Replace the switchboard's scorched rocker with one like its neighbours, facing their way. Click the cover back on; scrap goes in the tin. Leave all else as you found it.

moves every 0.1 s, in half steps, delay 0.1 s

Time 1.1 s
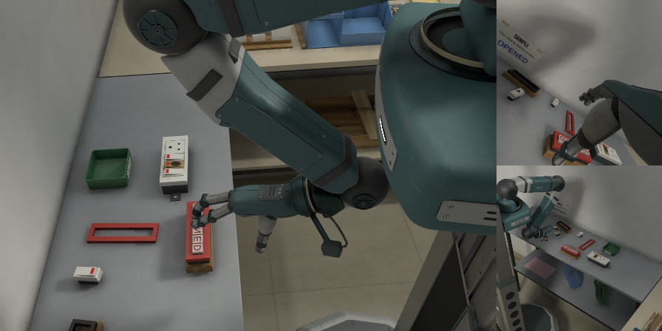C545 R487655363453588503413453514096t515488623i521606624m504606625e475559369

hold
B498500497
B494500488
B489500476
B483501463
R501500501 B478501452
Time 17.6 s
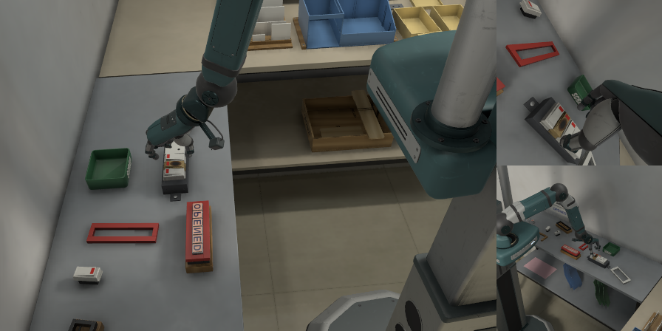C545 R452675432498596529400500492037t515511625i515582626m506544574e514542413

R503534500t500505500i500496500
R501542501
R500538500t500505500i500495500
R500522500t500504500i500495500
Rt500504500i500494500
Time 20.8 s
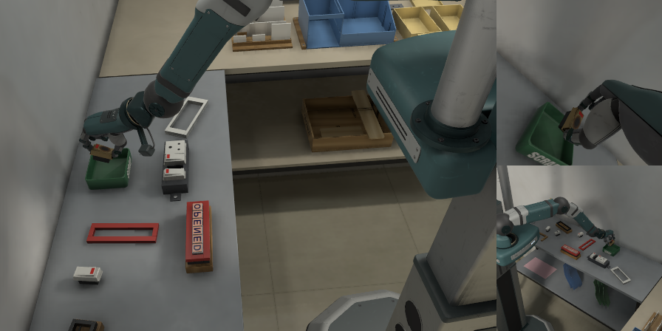C545 R413674435473594521405471507023t515521624i516574625m506545563e511565411

R494512503
R492526506
R493536507
R495540506
R497536503
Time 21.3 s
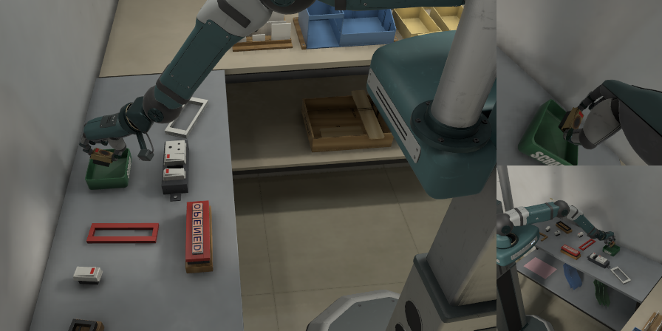C545 R412678436473594521404471507023t515521624i516574625m506545563e511571412

R499528501
R500514500
hold
R500500500
hold
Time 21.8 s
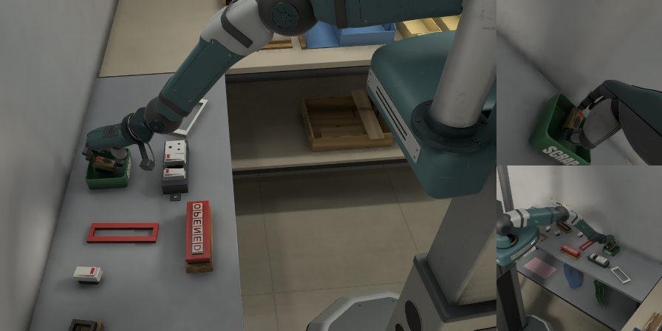C545 R412684437473594521405471507023t515521624i516574625m506545563e512578411

hold
R500500500500500500500t504535488i505463486
Rt501513498i501487498
Rt500499500i501501500
R500498500t499498499i502504500
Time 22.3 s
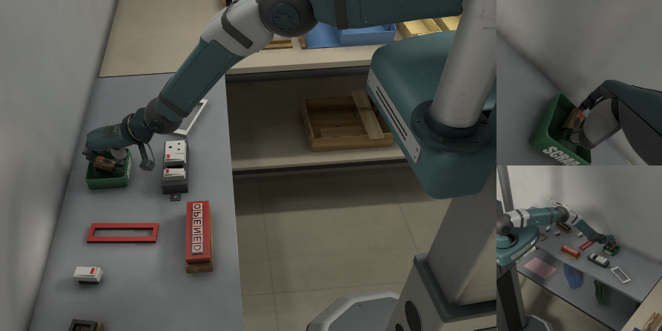C545 R411685437473594521405471507025t516519625i514574625m506545563e512579411

R501482501t500496499i501505500
R501464499t499490500i500509500m500499505
R502450483499500501500t499492500i499507500m500498507
R504450463494500503500t500496500i500502500m500498507
R508462432490498505500i500499500m500500506
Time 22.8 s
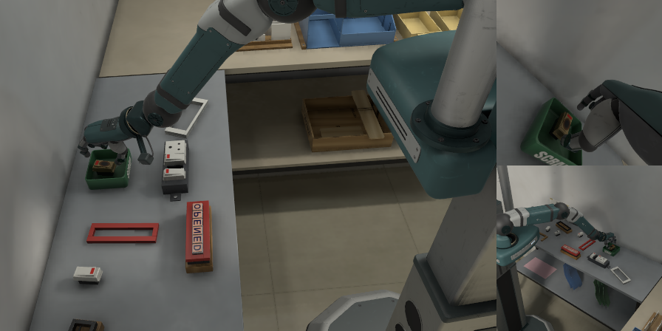C545 R412678435473594521405471507037t515511624i515583625m506543567e511571411

R512478406485498505500m500501504
R513488393483496504500m500501503
R510492390482496500500
R508496389480496493500
R510500388479496487500
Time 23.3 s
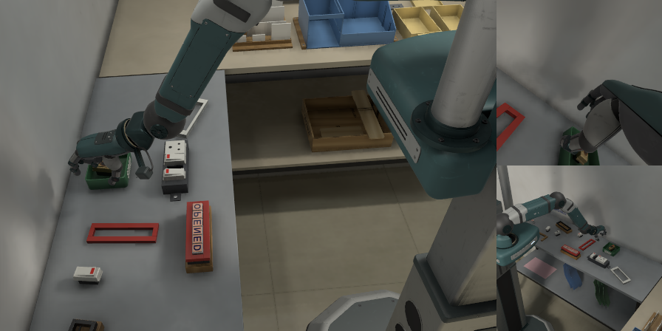C545 R414672412469595508406468509037t516510624i515583625m506543574e509560402

R510502388482496481500
R508504389483496477500
R506506392484498472500
R505510399486498471500
R504514420492500476500
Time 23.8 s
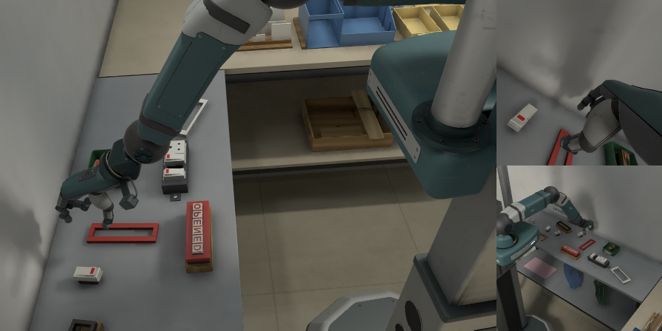C545 R417673383486599492401487510037t516511624i515583625m506543574e508557389

R503516449495500485500
R503510476
R501502490499500499500
hold
hold
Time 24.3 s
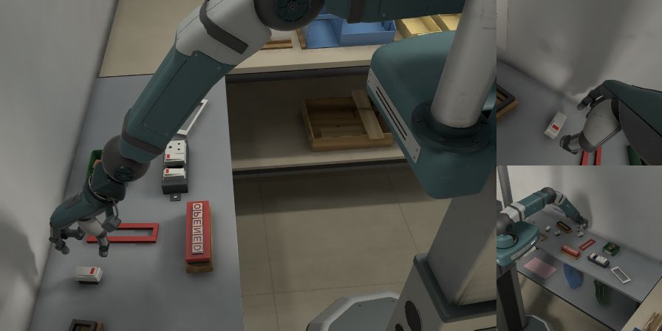C545 R418676371499599487400500510037t516511624i515583625m506543574e508560383

R498510493
R498522485500498500500
R497536479
R499542477500498500500t500506501i500495500
R501538484500498500500
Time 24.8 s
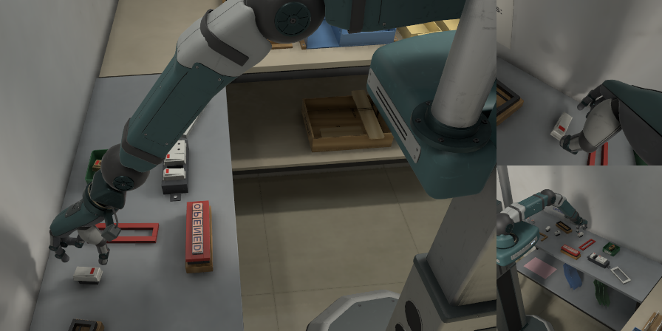C545 R417682368499599486400500509037t516511624i515582626m506543574e508568381

R500528494i500495500
R500516500t500503500i500495500
Rt499503500i499495500
Rt500504500i500495500
Rt500503499i500497499
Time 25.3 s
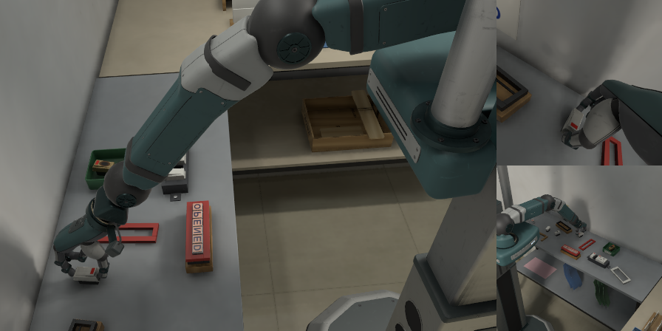C545 R417687366499599486400500508027t515517625i515575626m506543574e509573381

Rt500508498i501492498m500500498
Rt501513497i502487497m500500497
Rt501514498i502486498m500500497
Rt501514498i501486498m500500497
R500496500t501514498m500500497
R500480500i501486497m500500497
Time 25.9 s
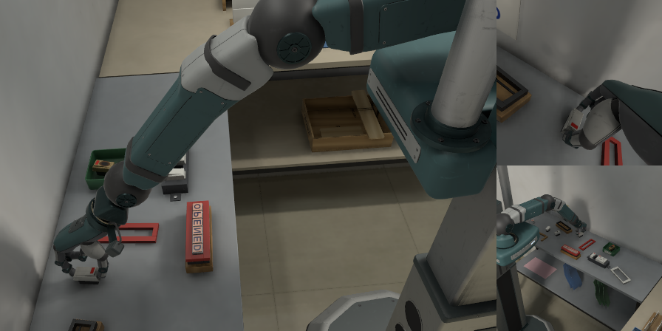C545 R417687366499599486400500508025t515519624i516573625m506544570e509573381

R500460500m500500497
R504438501500500503500
R510422507500502506500m500500497
R525416523498504514500
R543424536498506523500
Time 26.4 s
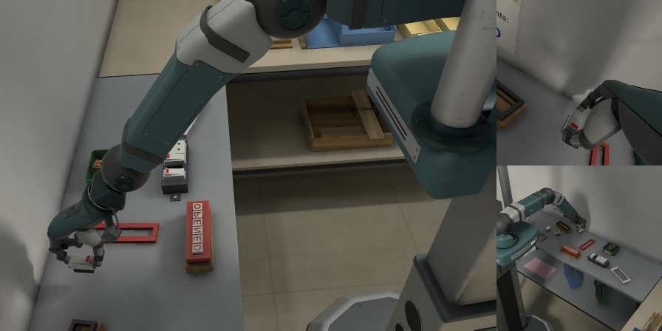C545 R418675367497599486400498508025t515518624i515573625m506544566e508559381

R553450545499506528500m500501498
R553478545499506531500
R543496536499506526500
R530502524498504517500
R516502515
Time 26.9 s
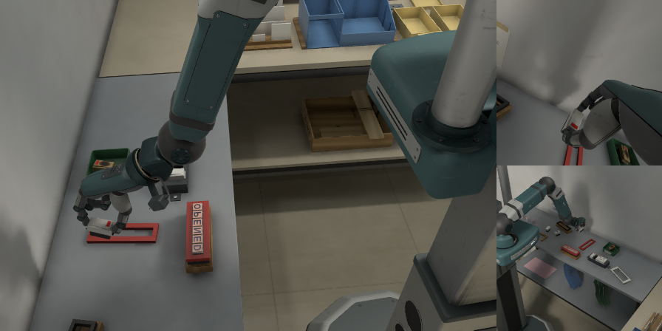C545 R429663377471595485405473514025t515518624i515573625m506545563e511542386

R506502505500500503500
R501500501500500500500
R500502500
R500500500 B501500500
B509500500
